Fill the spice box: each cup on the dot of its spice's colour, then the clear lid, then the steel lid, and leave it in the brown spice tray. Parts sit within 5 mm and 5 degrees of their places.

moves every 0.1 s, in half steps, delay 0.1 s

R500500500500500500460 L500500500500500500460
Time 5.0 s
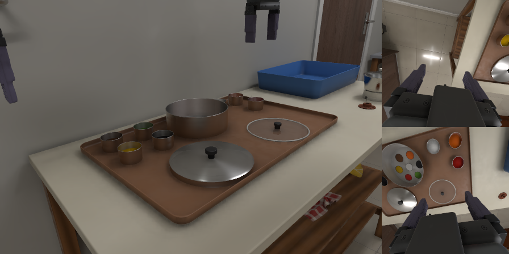C522 R555517463500600500576500565094e619470400 L428523336500600500576500565094e518470320

R504502493500500500460 L516500509500500500460
R509504484500500500460 L540500522500500500460
R516506474 L567502534
R519506469 L584502544
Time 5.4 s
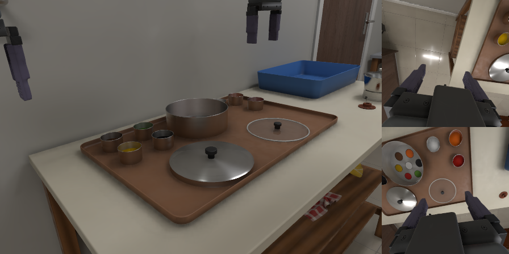C522 R556518461500600500576500565090e621470399 L434523339500600500576500565094e521470319

R520508464500500500460 L592500551500500500460
R520508464500500500460 L592500551500500500460
R520508462500500500460 L592500551500500500460
R520506462500500500473 L594500550501500498467
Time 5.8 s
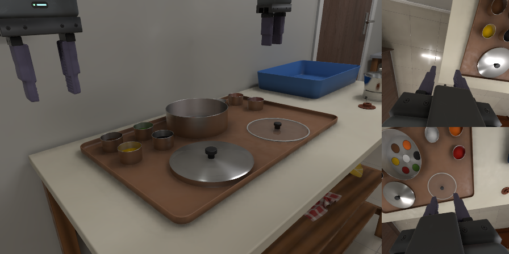C522 R560519453500600500576500565033e627470394 L454523350499600500576501565038e535470313

R520508462 L594500550
R520508464 L592500552
R520508464 L592500551
R520508462 L592500551
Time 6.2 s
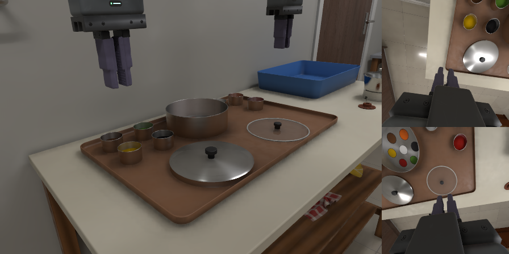C522 R565521445500600500576500565013e634469388 L475523361500600500576500565012e543468304

R519506465 L587500548500500500500
R517506469 L578500544
R515506476 L564500536
R510504481 L545500526
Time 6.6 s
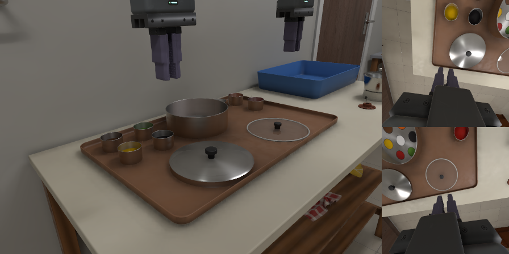C522 R569522438500600500576500565013e641467384 L493523371500600500576501565012e539466294

R506502488 L526500516
hold
hold
hold
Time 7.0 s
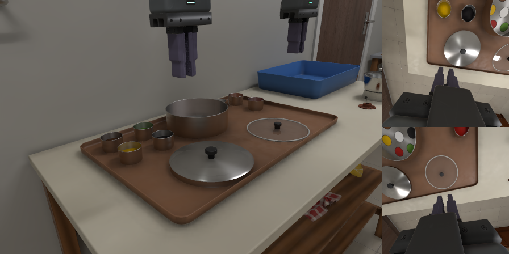C522 R570523436500600500576500565013e644466382 L498523374500600500576500565012e537466293

hold
B501500500
B508497501
L500500500 B520493502
B533489504
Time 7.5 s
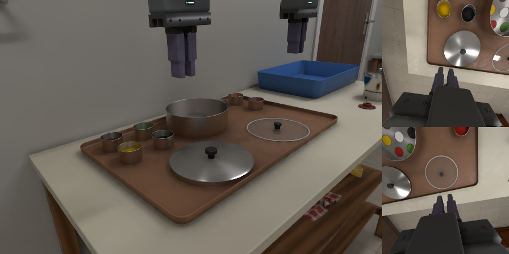C522 R570523436500600500576500565013e643466384 L498523375500600500576500565012e537466294

B544485505
B552483505
B557481506
B558481506
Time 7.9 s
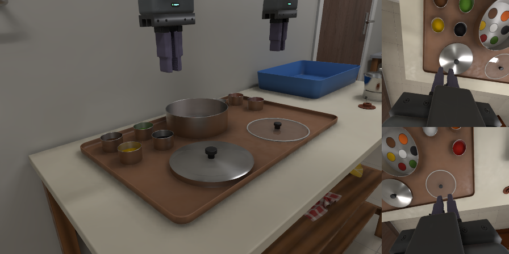C522 R562523454500600500575500566013e636466402 L490523392500600500575500566012e530466311

B555482506
B548484505
B539487504
B528491503
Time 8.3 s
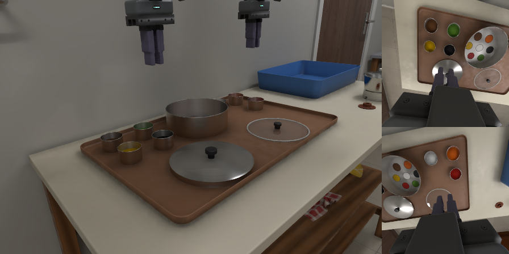C522 R550523478500600500574500567013e625466427 L479523414500600500574500567012e521466334

B515495502
hold
hold
hold
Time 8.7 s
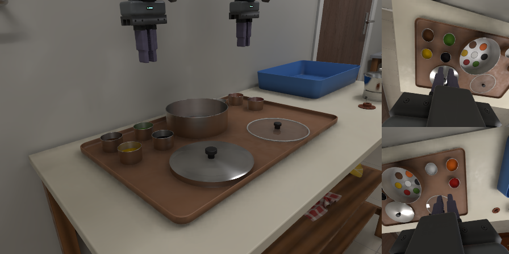C522 R546523486500600500574500568013e621466435 L476523421500600500574500568012e518466341

hold
hold
hold
R498522511 L485522497
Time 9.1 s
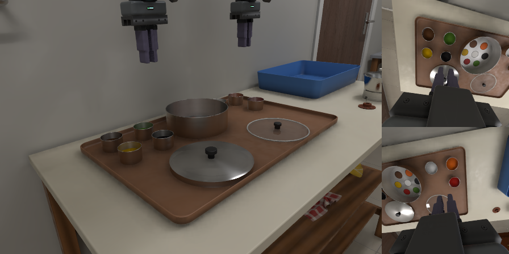C522 R546523485500600500574500568013e622466434 L476523421500600500574500568012e519466341

R497546521 L469546497
R497564530 L456564496
R496574536 L450574495
R496580538 L445580494
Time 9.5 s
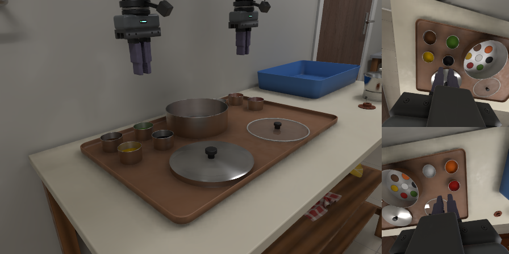C522 R546529488500600500574500568013e618467435 L472529420500600500574500568012e521467346

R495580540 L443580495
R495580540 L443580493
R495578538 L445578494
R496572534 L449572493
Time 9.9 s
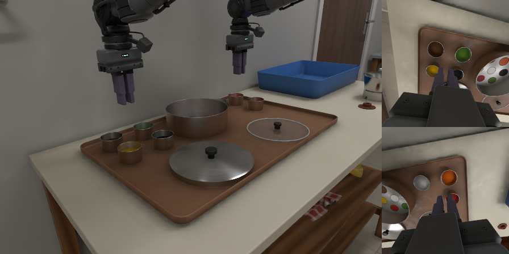C522 R545547496500600500574500568013e609469439 L460547419500600500574500568012e519469356

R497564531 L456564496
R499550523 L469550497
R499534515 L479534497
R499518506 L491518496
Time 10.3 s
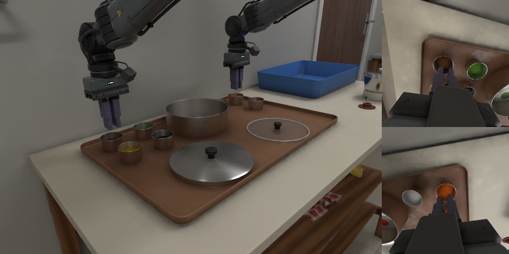C522 R544564504500600500574500568013e602470446 L449564417500600500574500568012e511470364

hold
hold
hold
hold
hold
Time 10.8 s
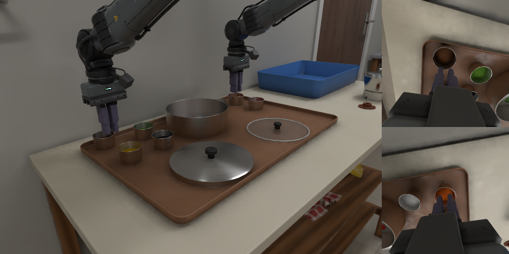C522 R544566505500600500574500568013e601470447 L448566417500600500574500568012e510470365

L484496512
L470494521
L466498522
R500500500 L477504516
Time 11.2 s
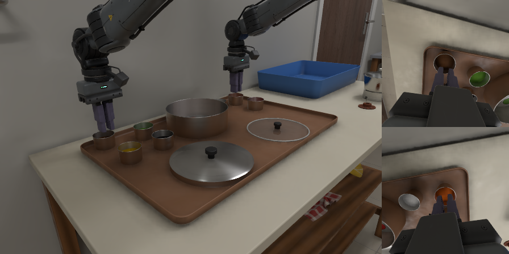C522 R544566505500600500574500568013e601470447 L443565420500600500574500568012e507470367

L489504507
hold
L500500500
hold
L500502500
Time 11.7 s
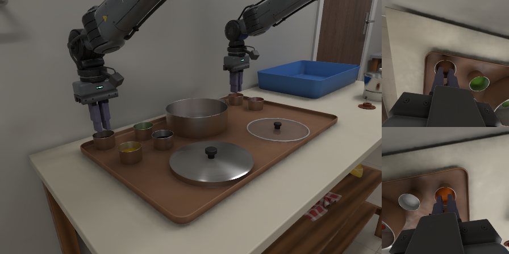C522 R544566505500600500574500568013e601470447 L441566421500600500574500568012e503470369

R500508498 L500510500
R500518498 L500518500
R500524498 L500522500
R498524500 L500524500
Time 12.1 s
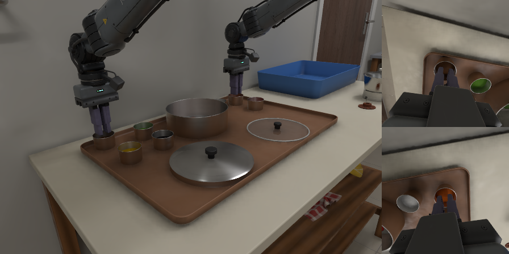C522 R544568505500600500574500568013e600470448 L441569421500600500574500568012e503470370

R498520500 L500520500
R500514500500500500511 L500514500500500500511
R502506500
L500502500
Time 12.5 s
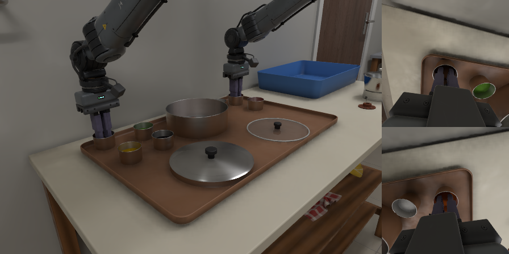C522 R544572505500600500574500568013e598470449 L441572421500600500574500568012e501470372

hold
hold
R500500500
hold
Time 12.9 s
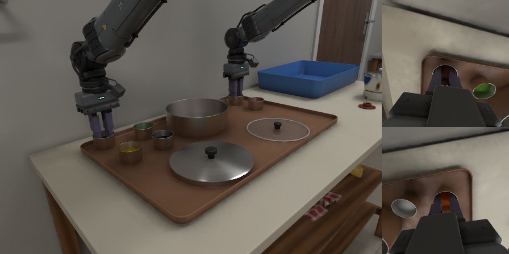C522 R544572505500600500574500568023e598470450 L441572421500600500574500568022e500470372

hold
R500474500 L500472500
R500446500 L500442502
R500430500 L509420504
R500426500 L519414512
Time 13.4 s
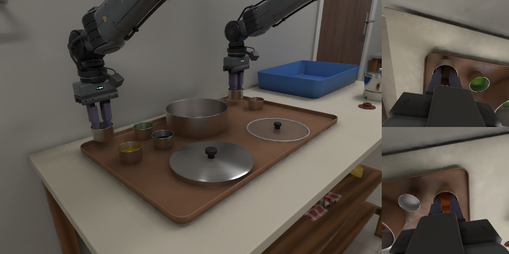C522 R544565505500600500574500568023e601470447 L441564422500600500574500568022e503470370

R500438500 L544436531
R500456500 L571466547
R500478502 L587488556
L587498558
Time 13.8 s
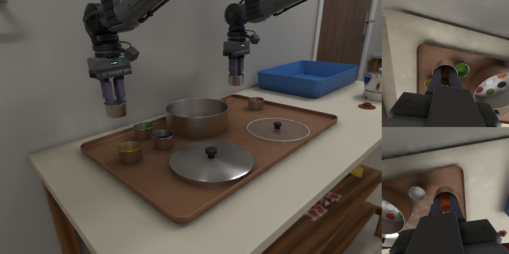C522 R544552505500600500574500568023e604470443 L453552429500600500574500568022e510470365

R500500500 L587500558
L587500558
L586500560
L585500558
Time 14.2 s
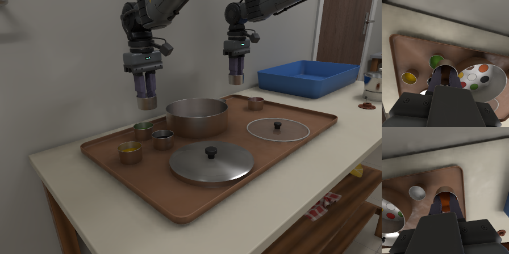C522 R544552505500600500574500568023e604470443 L469552441500600500574500568022e512470366

L578500554
L568502546
L551510533
L532514521
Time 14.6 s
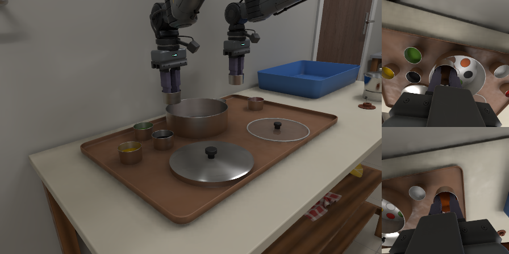C522 R544552505500600500574500568023e604470443 L488553453500600500574500568022e512470371

L515510511
hold
hold
hold
hold
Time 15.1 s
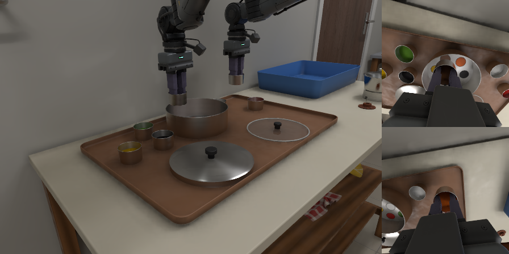C522 R544552505500600500574500568023e604470443 L491555455500600500574500568022e513470374

L500508500
L500520498
L498540499
L498556500
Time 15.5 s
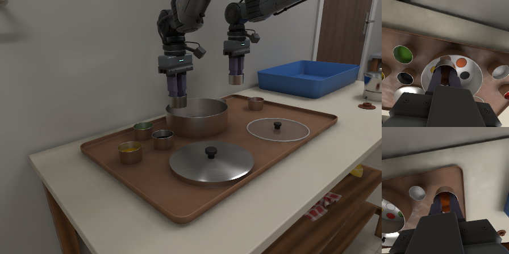C522 R544552505500600500574500568023e604470443 L491557455500600500574500568022e514470375

L500558502
L500552502
L500536500
L500518500502500500490
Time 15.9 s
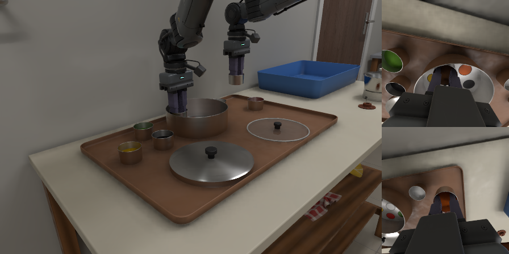C522 R544552505500600500574500568023e604470443 L490570455500600500574500568022e513469381

L500510500
L500506498
hold
hold
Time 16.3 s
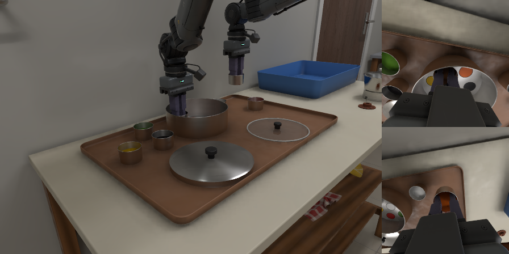C522 R544552505500600500574500568023e604470443 L491572455500600500574500568012e513469382

hold
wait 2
R482498484 L500474500
R461498466 L498446499
R445498449 L484430485
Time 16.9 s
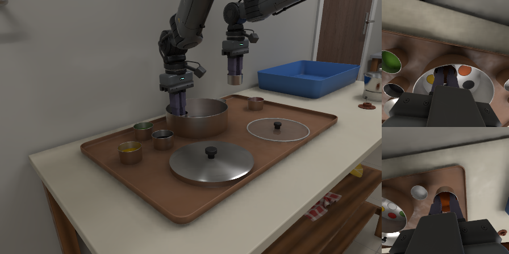C522 R541552502500600500574500568023e604470443 L491568456500600501574499568012e513469381

R437500441 L469428474
R432500438 L449452456498500500500
R431500440 L431482442
R430498438 L423498436
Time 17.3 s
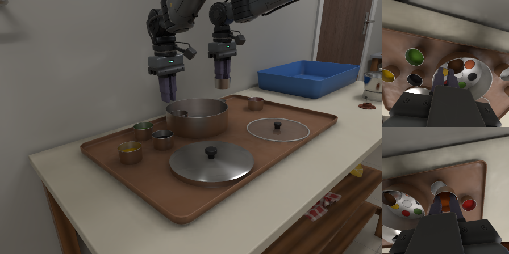C522 R527552490500600500574500568023e602470445 L482556448500600500574500568012e513470370

R432500438 L426506437
R432500438 L441524448
R433498440 L456542463
R438500445 L477544481
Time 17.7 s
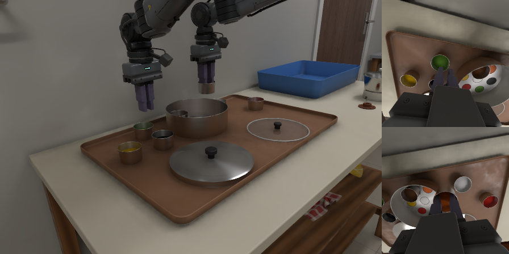C522 R513552476500600500574500567023e595470446 L468559436500600500574500568012e513470365

R448504453 L490536494
R461510466 L500522500
R476514477
R489508488
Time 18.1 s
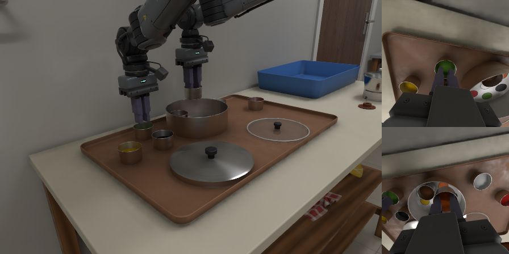C522 R502554466500600500574500567023e586469446 L466566434500600500574500568012e511470367

R497502497
hold
hold
hold
R500508500 L498506500
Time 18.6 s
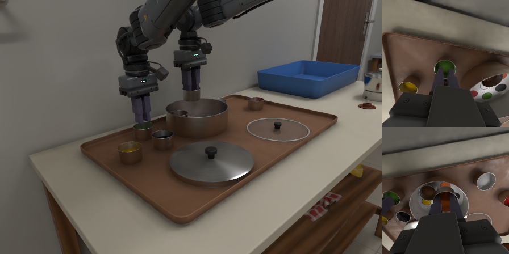C522 R502555465500600500574500568023e584469445 L466566434500600500574500568012e511470367

R502518500 L498512500
R500540502 L500516500
R500558502 L502520500
R500560500 L500520500
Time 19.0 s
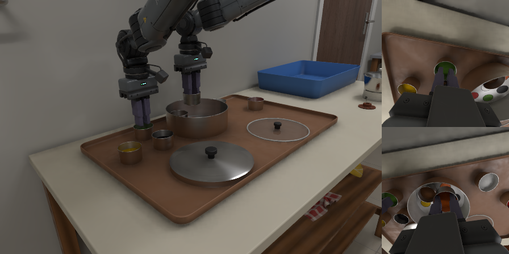C522 R502559466500600500574500568023e582469445 L466568434500600500574500568012e511470368

R500550498 L500516500
R500534500e485496514 L500512498
R500520500500500500490e495498513 L498508500500500500511
R500510502e498500509
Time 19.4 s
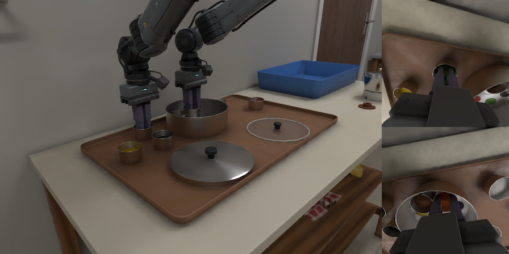C522 R502570465500600500574500568023e576467447 L466572434500600500574500568012e510470370

R500504498e499498502
R500504498
hold
hold
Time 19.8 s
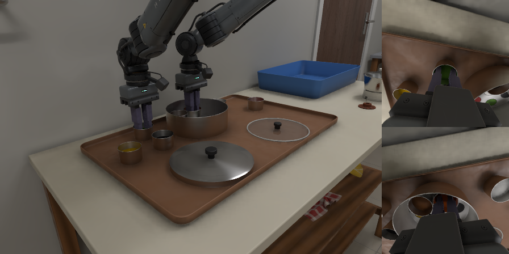C522 R502572465500600500574500568013e575467448 L466572434500600500574500568022e509470370

hold
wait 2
R500472500 L500474500
R505442503 L502446500
R525428509 L506424501
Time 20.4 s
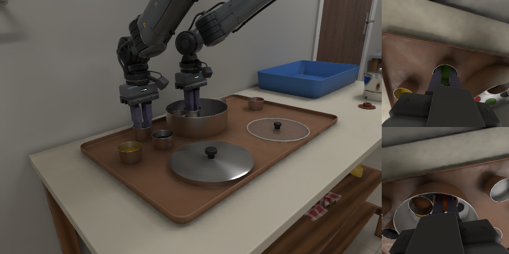C522 R502569466500600500574500567013e577468448 L466570434500600500574500568022e510470369

R550430519 L517418502
R577456529500500500500 L545436510
R596484535 L573462516
R608498539 L591484520
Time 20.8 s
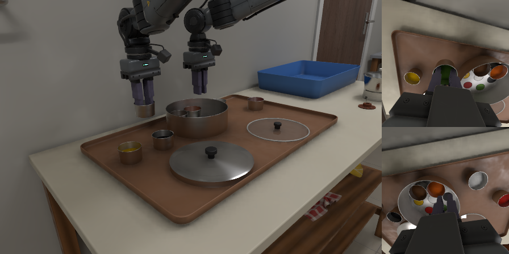C522 R511556469500600500574500568013e593470446 L470554435500600500574500568022e514470361

R604500540 L595496521
R602502540 L595500521
R602502540 L595500521
R604502540 L595500521
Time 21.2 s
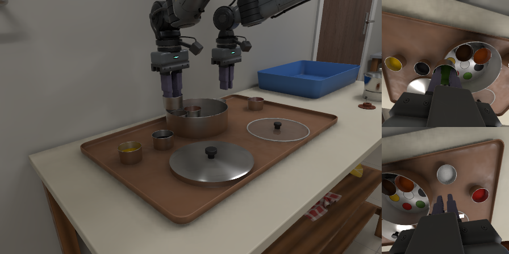C522 R534556478500600500574500568013e610469441 L490552440500600500574500568022e516470358

R599506539 L593500521
R581522532 L587500519
R561540523 L573504516
R534546513 L552510513
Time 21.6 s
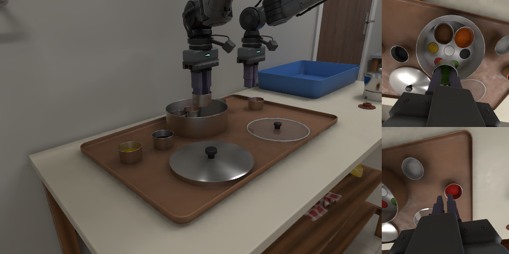C522 R555558486500600500574500568013e619467434 L511552444500600500574500568022e517470360

R512540506 L534514506
R500522502 L515510503
hold
hold
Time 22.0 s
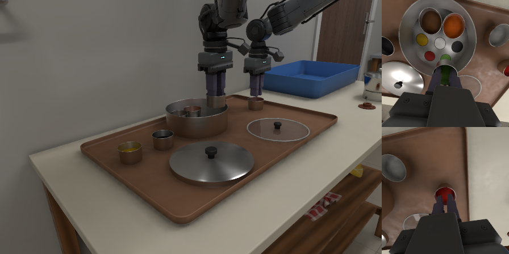C522 R559566488500600500574500568013e618467435 L519555446500600500574500568022e519470363

hold
R498506500 L500506502
R498512499 L502518501
R500518500 L500540500
